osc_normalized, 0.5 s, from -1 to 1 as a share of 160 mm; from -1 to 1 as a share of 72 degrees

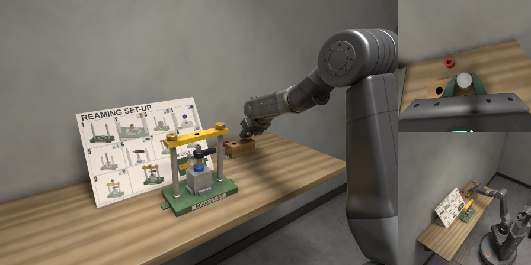R 632 323 82, 57 39 -72, 57 -82 0, 34. Base. Camera -289 275 435, 90 26 -35, 26 -96 -4

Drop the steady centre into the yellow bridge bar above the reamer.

[-0.126, 0.043, 0.358, -0.001, 0.001, 0.023, 0.56, 0.000, 0.000, 0.000]
